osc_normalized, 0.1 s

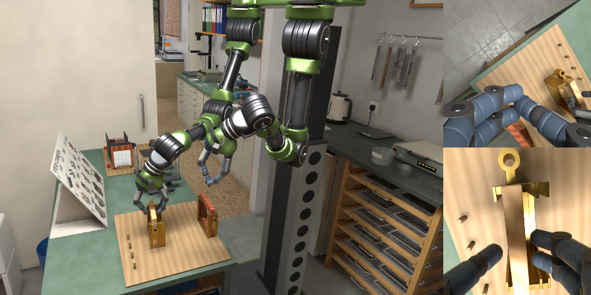R 566 139 994, -4 0 -100, -99 10 3, 26, tips 0 -23 145, 12 21 147, -12 21 147. L 432 331 1184, 26 0 -97, 74 -64 20, 0, tips 0 6 145, 12 -3 146, -12 -3 146. Base. Camera 723 1063 1605, -37 -85 -38, -92 39 4

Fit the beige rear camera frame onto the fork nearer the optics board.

[0.000, 0.000, 0.000, 0.000, 0.000, 0.000, 0.72, 0.000, 0.016, 0.000, 0.000, -0.019, 0.000, 0.000, -0.024, 0.000, 0.000, 0.000, 0.000, 0.000, 0.000, 0.000, 1.00, 0.000, 0.000, 0.000, 0.000, 0.000, 0.000, 0.000, 0.000, 0.000, 0.000, 0.000, 0.000]
